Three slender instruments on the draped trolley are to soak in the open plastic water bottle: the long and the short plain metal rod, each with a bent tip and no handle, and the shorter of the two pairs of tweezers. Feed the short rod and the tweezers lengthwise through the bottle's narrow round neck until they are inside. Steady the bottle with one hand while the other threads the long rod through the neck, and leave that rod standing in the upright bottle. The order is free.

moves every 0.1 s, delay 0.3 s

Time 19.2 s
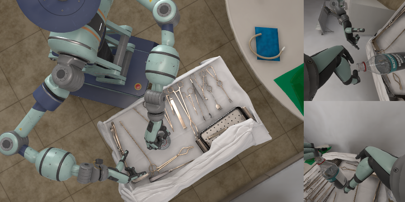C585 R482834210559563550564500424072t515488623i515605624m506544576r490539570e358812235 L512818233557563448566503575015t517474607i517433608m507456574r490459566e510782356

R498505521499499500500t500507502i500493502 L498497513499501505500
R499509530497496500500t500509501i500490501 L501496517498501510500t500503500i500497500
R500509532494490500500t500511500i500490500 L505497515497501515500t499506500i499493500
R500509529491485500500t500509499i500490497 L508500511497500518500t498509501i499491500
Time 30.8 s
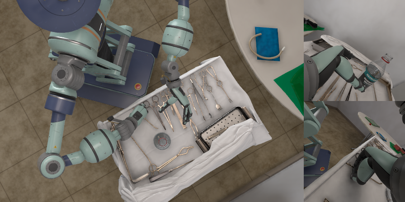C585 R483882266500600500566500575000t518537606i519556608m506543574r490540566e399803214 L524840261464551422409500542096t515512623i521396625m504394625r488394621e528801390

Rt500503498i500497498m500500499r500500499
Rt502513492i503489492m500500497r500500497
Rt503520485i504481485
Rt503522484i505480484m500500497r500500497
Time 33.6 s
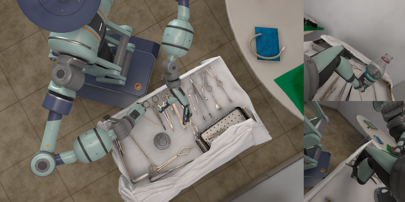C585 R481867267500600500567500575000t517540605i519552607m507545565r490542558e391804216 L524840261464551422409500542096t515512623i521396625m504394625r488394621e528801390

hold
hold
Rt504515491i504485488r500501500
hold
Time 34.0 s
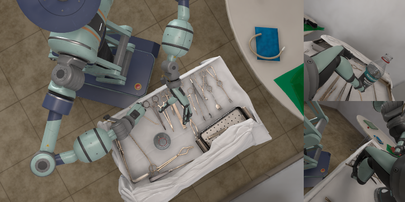C585 R481867267500600500567500575000t517540605i519552607m507545565r490542558e391804216 L524840261464551422409500542096t515512623i521396625m504394625r488394621e528801390

hold
hold
hold
hold
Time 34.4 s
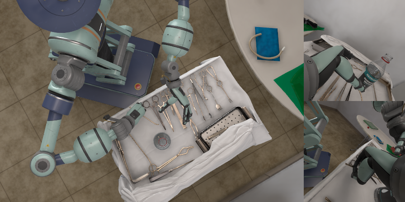C585 R481867267500600500567500575000t517540605i519552607m507545565r490542558e391804216 L524840261464551422409500542096t515512623i521396625m504394625r488394621e528801390

hold
hold
hold
hold
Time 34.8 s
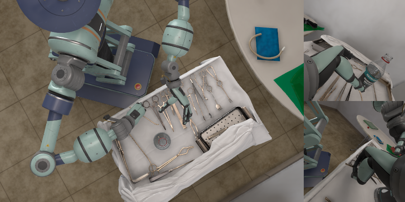C585 R481867267500600500567500575000t517540605i519552607m507545565r490542558e391804216 L524840261464551422409500542096t515512623i521396625m504394625r488394621e528801390

hold
hold
hold
hold
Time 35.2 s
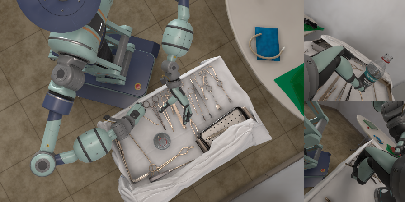C585 R481867267500600500567500575000t517540605i519552607m507545565r490542558e391804216 L524840261464551422409500542096t515512623i521396625m504394625r488394621e528801390

hold
hold
hold
hold
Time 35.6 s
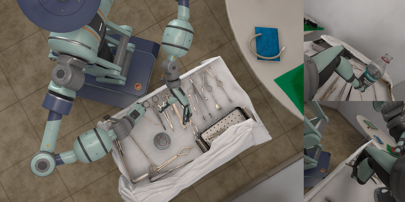C585 R481867267500600500567500575000t517540605i519552607m507545565r490542558e391804216 L524840261464551422409500542096t515512623i521396625m504394625r488394621e528801390

hold
hold
hold
hold
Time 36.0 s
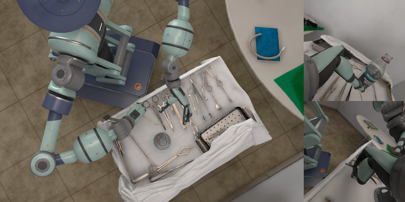C585 R481867267500600500567500575000t517540605i519552607m507545565r490542558e391804216 L524840261464551422409500542096t515512623i521396625m504394625r488394621e528801390

hold
hold
hold
hold
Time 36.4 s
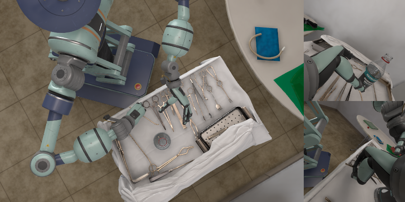C585 R481867267500600500567500575000t517540605i519552607m507545565r490542558e391804216 L524840261464551422409500542096t515512623i521396625m504394625r488394621e528801390

hold
hold
hold
hold
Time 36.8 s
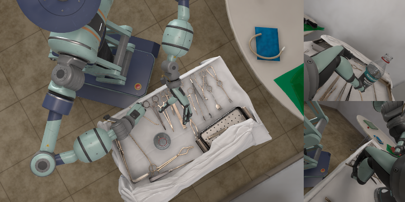C585 R481867267500600500567500575000t517540605i519552607m507545565r490542558e391804216 L524840261464551422409500542096t515512623i521396625m504394625r488394621e528801390

Rt504514492
hold
hold
hold
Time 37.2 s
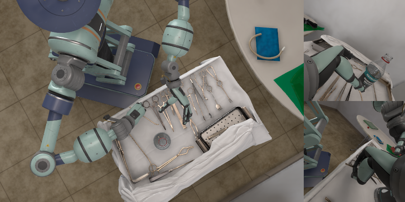C585 R481867267500600500567500575000t517540605i519552607m507545565r490542558e391804216 L524840261464551422409500542096t515512623i521396625m504394625r488394621e528801390

hold
hold
hold
hold
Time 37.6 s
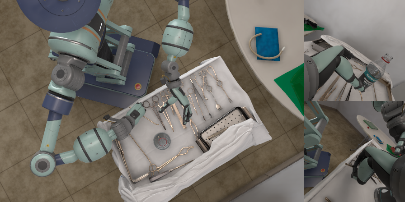C585 R481867267500600500567500575000t517540605i519552607m507544565r490542558e391804216 L524840261464551422409500542096t515512623i521396625m504394625r488394621e528801390

hold
R497483500504503500500 L494503490
R496467501509507500500 L490507480
R493453501512510500500 L487509475
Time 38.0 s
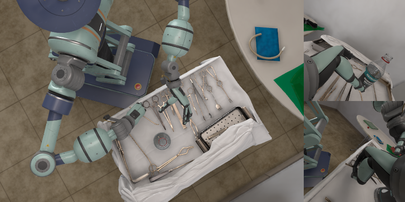C585 R481867267500600500567500575000t517540605i519552607m507544565r490542558e391804216 L524840261464551422409500542096t515512623i521396625m504394625r488394621e528801390

R491448502514511501500 L488509477
R491445503515511501500 L489508479
R492444503515511501500 L490507480e490517480
R493445502516512501500 L490507481e489523481
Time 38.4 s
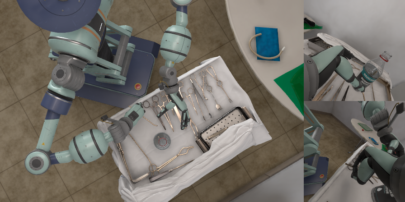C585 R479850268501599515576489565000t517540605i519552607m507544565r490542558e383807219 L520844252463551422410500543096t515512623i521396625m504394625r488394621e525805381

R493446501516512501500 L490507482e488525481
R495449499516512501500 L491506483e488521483
R496450498516512501500 L491506485e488518484
R497453497517512501500 L492506486e488515485
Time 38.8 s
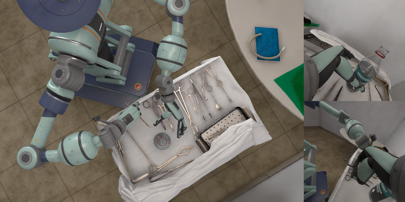C585 R477827270504593536585478547000t517540605i519552607m507544565r490542558e377810222 L516847244463552423410500543096t515512623i521396625m504394625r488394621e521813373

R499456496516512500500 L492504487t500495501i500501500m500503500r500503500e489511487
R500458495516513500500 L492505488i500503500m500506500r500505500
R502460494516513501500 L493504489t500492502m500502501r500506500
R503463492516512501500 L495502494t500497500i501496499m500502500r500501500
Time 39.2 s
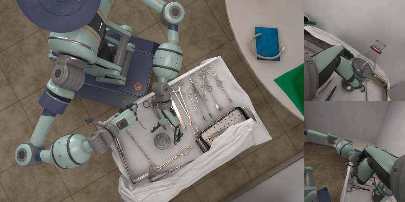C585 R477807269511582556592470525000t517540605i519552607m507544565r490542558e375812223 L514849237463551422410500543096t515511623i521397625m504394625r488395621e516820367

R505466491516512500500 Lt500495500i501498499m500504500r500503500
R506469490516512500500 Lt500494500i500502499m500508500r500506500
R507471489516512500500 L498500501t500491500i500508499m500510500r500509500
R509474488516512500500 Lt500494500i500509499m500510500r500510500
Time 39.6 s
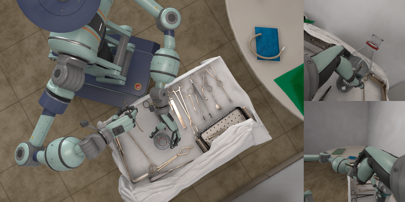C585 R479791266522568570595468501000t517540605i519552607m507544565r490542558e375812223 L512850234463551422410500543089t515503624i521400626m504399625r488399621e514821364

R510477487516512501500 Lt500501500i500509500m500505500r500506500
R512480486516512501500 Li500504500m500505500r500506500
R514482484516513500500 Lt500498500i500501500m499500500r500504500
R514485483515513500500 Lt500492500i500503500m500501500r500504500
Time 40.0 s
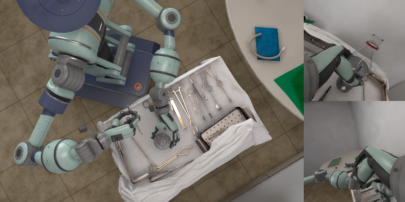C585 R484779262534551579593472477000t517540605i519552607m507544565r490542558e375810223 L512851234464551422410500543072t515498624i521411625m504410625r488411621e514821364

R514488483515512500500
R516491482516512500500t505514493i504484487e511491494 Lt500493500r500501500
R518495481516512501500e512491493 Lt500493500i500504500m500502500
R520498480516513501500e512489493
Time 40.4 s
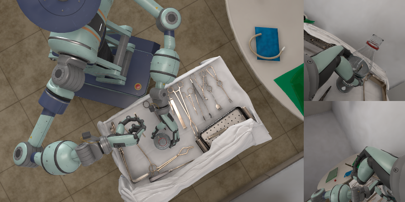C585 R490773256547535581588479458000t517540605i519552607m507544565r490542558e375808223 L512851234464551422410500543070t515497624i521412625m504411625r488414621e514821364

R520502480516513501500
R520505480516513500500 Li500504500m500503500
R521509479516513500500
R520514479515512501500
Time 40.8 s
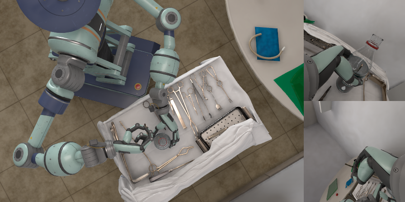C585 R499771247561518577579492440000t517540605i519552607m507544565r490542558e376806222 L512851234464551422409500543070t515496624i521412625m504411625r488414621e514821364

R518517481515512501500
R514519485513510500500
R509519490511508500500
R504517494509507500500
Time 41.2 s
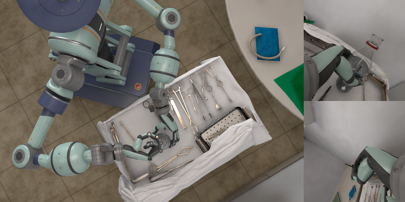C585 R510776237575500566566510425000t517540605i519552607m507544565r490542558e377803221 L512851234464551422409500543069t515497624i521413625m504412625r488414621e514821364

R501514497506506500500
R499507498
R498502499501501500500
hold
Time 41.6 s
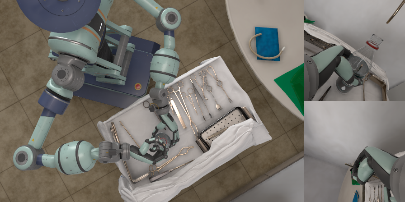C585 R513784234581492558558519421000t517540605i519552607m507544565r490542558e378804221 L512851234464551422410500543069t515497624i521413625m504412625r488414621e514821364

hold
R499503498500500503500
R500507497500500504500
R500510497500500503500
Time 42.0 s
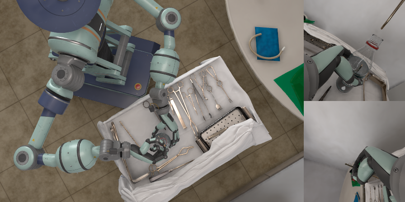C585 R513785234582492557557520421000t517540605i519552607m507544565r490542558e378804221 L512851234464551422410500543069t515497624i521413625m504412625r488414621e514821364

R499512498
R498512498
R498513499
R498513500499500500500
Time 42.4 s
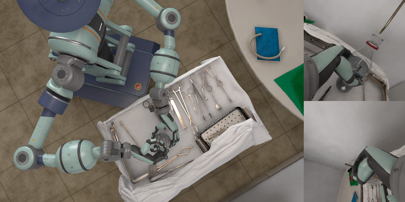C585 R514788233582495557557523421000t517540605i519552607m507544565r490542558e377803221 L512851234464551422410500543069t515497624i521413625m504412625r488414621e514821364

R498514501498500499500
R497516500497500498500
R497517499497500498500
R496519498496500498500
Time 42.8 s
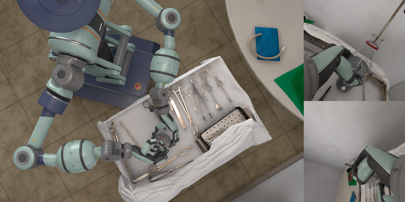C585 R514795233582495557557521420000t517540605i519552607m507544565r490542558e377805222 L512851234464551422410500543069t515497624i521413625m504412625r488414621e514821364

R495522499496500498500
R495525499497500499500
R496527499
R497526498
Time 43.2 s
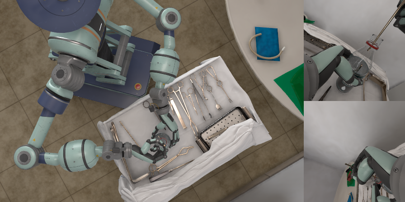C585 R513804233582496557557515419000t517540605i519552607m507544565r490542558e375810223 L512851234464551422410500543069t515497624i521413625m504412625r488414621e514821364

R498522499t504511495i503488490
R498513500t501504498i501495497
Rt500499500i500500501
Ri500501500
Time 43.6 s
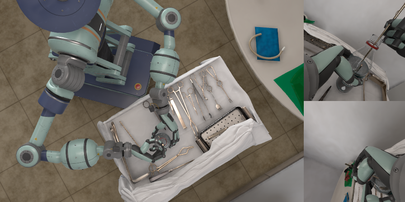C585 R513814232582497557557514419000t517540605i519552607m507544565r490542558e375818224 L512851234464551422410500543069t515497624i521413625m504412625r488414621e514821364

Rt500499500
Rt500499500i500501499
Rt500497500i499503499
Rt501492500i499509499m500500502r500499502
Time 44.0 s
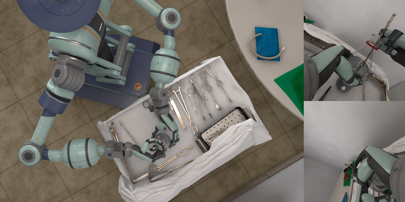C585 R513817232582497557557514419000t517538606i519553608m507544565r490542558e375819225 L512851234464551422410500543069t515497624i521413625m504412625r488414621e514821364

Rt500490500i498511500m500498504r500499505
Rm500500503r500499505
Rt500497501i499504501m500500506r500499505
Rt500500501
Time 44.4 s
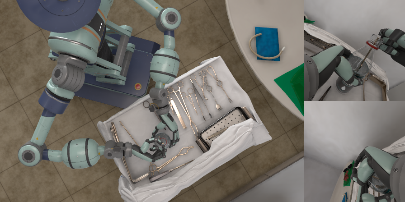C585 R513817233582497557557514419004t517533606i518559607m507544567r490542559e375818225 L512851234464551422410500543069t515497624i521413625m504412625r488414621e514821364

hold
Rm500500502r500500501
hold
hold
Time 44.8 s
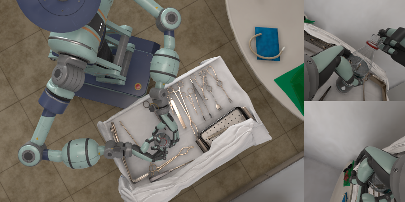C585 R513817233582497557557514419011t517528607i517565608m507544573r490540565e375818225 L512851234464551422410500543069t515497624i521413625m504412625r488414621e514821364

hold
hold
R497498500
hold
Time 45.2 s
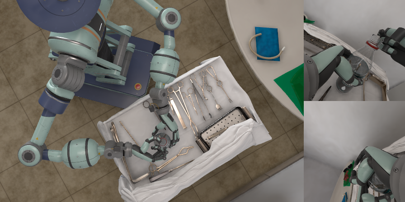C585 R513817233582497557557514419011t517528607i517565608m507544574r490541566e375818225 L512851234464551422410500543069t515497624i521413625m504412625r488414621e514821364

hold
R492495497496497499500
R486493493492495499500
R482494492488493499500
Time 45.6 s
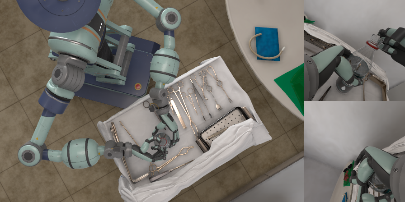C585 R513817232582497557557514419011t517528607i517565608m507544574r490541566e375818225 L512851234464551422410500543069t515497624i521413625m504412625r488414621e514821364

R480497493486491499500
R480502495484490499500
R481505497483489499500t500502500i500498500e505478495
R483508499484489499500t500502499i500498499
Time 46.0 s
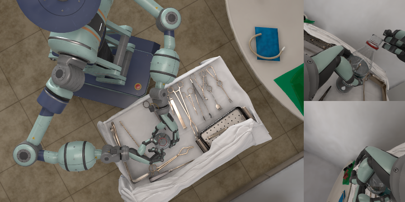C585 R507816230577504563563503423011t517528607i517565608m507544574r490541566e370809226 L512851234464551422410500543069t515497624i521413625m504412625r488414621e514821364

R484510501484489499500t501508497i501493497m500500498r500500498
R484512501483489499500t500500499i500499500m499500500r500499500
R485513502483489500500t501504498i501495498m500500499r500500499
R485514503484489500500t500497502i500502502m500500501r500500501
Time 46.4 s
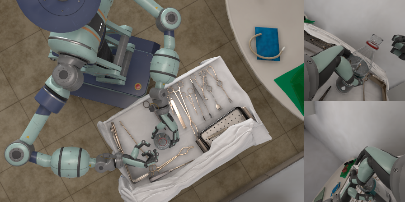C585 R499820230565522573576483437006t517532605i518562607m507544574r490541565e368802226 L512851234464551422410500543069t515497624i521413625m504412625r488414621e514821364

R486515505484489500500
R486516505483489500500
R487517505483489501500t500499500
R487518506483489501500
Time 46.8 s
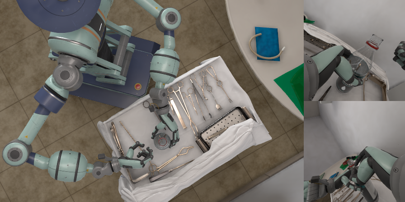C585 R493827231554539575584470455006t518532606i518562608m506543574r490540566e367800227 L512851234464551422410500543069t515497624i521413625m504412625r488414621e514821364

R487518506484489501500
R487518507484489501500e512502492
R487519507484489501500
R487519507483489502500
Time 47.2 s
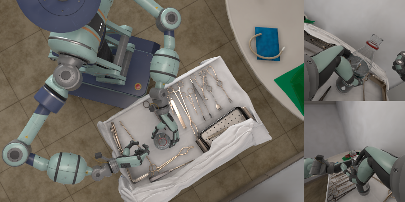C585 R487835233541558570590463478007t518531606i518563608m506543574r490540566e368798226 L512851234464551422410500543069t515497624i521413625m504412625r488414621e514821364

R487520507483489502500
R488521508483489502500
R489521508484489502500
R489521508484489503500
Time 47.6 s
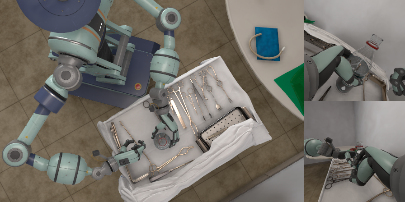C585 R482844235529574560593463501007t518531606i518563608m506543574r490540566e368797226 L512851234464551422410500543069t515497624i521413625m504412625r488414621e514821364

R489521508484489503500
R489522508483489503500
R489523508483489503500
R490523509484489503500e515502491
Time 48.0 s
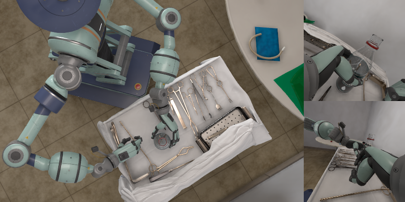C585 R477854238518588545592469524007t518531606i518563608m506543574r490540566e369795225 L512851234464551422410500543069t515497624i521413625m504412625r488414621e514821364

R490524508484489503500e516503491
R491523507484490503500e519500490
R492523507485490504500
R494520506486491503500
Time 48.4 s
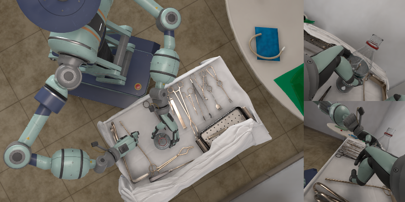C585 R473863240509596527588479543007t518531606i518563608m506543574r490540566e371794224 L512851234464551422410500543069t515497624i521413625m504412625r488414621e514821364

R495519505488492503500
R497514503491495502500
R498511501494496501500
hold
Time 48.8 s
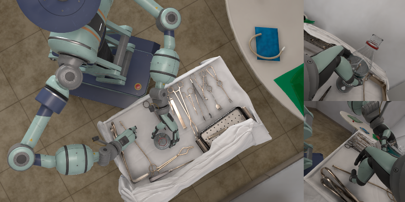C585 R470873242501600506581496558007t518531606i518563608m506543574r490540566e376792222 L512851234464551422410500543069t515497624i521413625m504412625r488414621e514821364

R498501500499499500500
hold
hold
hold
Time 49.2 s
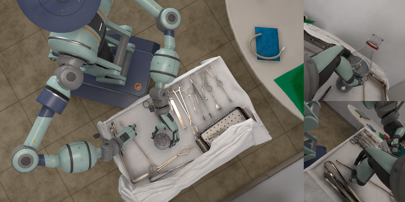C585 R470876242500600500579500561007t518531606i518563608m506543574r490540566e377792221 L512851234464551422410500543069t515497624i521413625m504412625r488414621e514821364

hold
R499500500
hold
hold
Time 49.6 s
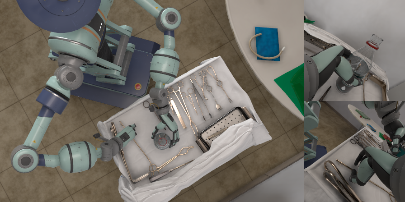C585 R470876242500600500579500561007t518531606i518563608m506543574r490540566e377792221 L512851234464551422410500543069t515497624i521413625m504412625r488414621e514821364

R498500500
hold
hold
R500500500
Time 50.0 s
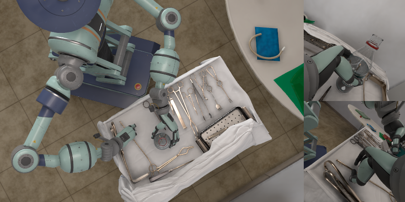C585 R470877242500600500579500562007t518531606i518563608m506543574r490540566e378792221 L512851234464551422410500543069t515497624i521413625m504412625r488414621e514821364

R501502499
R502504498
R501505498
R500505499
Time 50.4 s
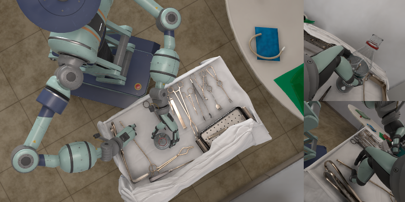C585 R471877242500600500579500561007t518531606i518563608m506543574r490540566e378792221 L512851234464551422410500543069t515497624i521413625m504412625r488414621e514821364

R498505500
R498505500
R499505500
R500506501
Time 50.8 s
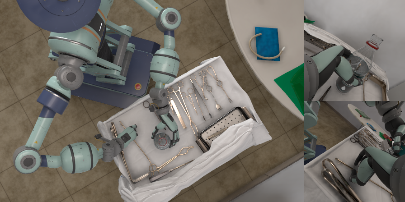C585 R471879242500600500579500561007t518531606i518563608m506543574r490540566e379793220 L512851234464551422410500543069t515497624i521413625m504412625r488414621e514821364

R500505502
R501505502
R501505502i499501500
R498499500 L499499501
